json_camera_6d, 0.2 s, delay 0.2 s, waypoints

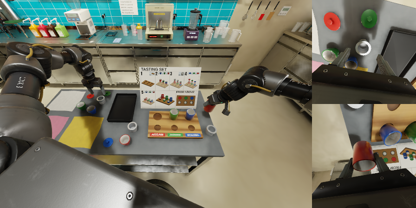R 336 0 675, -6 29 95, -99 12 -10, 57. L -424 -82 798, 1 66 75, 100 4 -5, 80. Base. Head 20 49. Camera 654, 0 -66 -75
{"right": {"position": [0.336, 0.000, 0.675], "rotation": [0.141, 0.949, -0.283, -0.988, 0.117, -0.099], "gripper": 0.057}, "left": {"position": [-0.424, -0.082, 0.798], "rotation": [0.063, -0.749, 0.660, 0.998, 0.042, -0.049], "gripper": 0.080}, "base": [0.000, 0.000, 0.000], "head": [0.349, 0.851]}

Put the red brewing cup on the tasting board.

{"right": {"position": [0.297, -0.006, 0.668], "rotation": [0.203, 0.940, -0.275, -0.975, 0.168, -0.144], "gripper": 0.053}, "left": {"position": [-0.423, -0.083, 0.798], "rotation": [0.067, -0.749, 0.660, 0.998, 0.046, -0.050], "gripper": 0.080}, "base": [0.000, 0.000, -0.001], "head": [0.349, 0.851]}
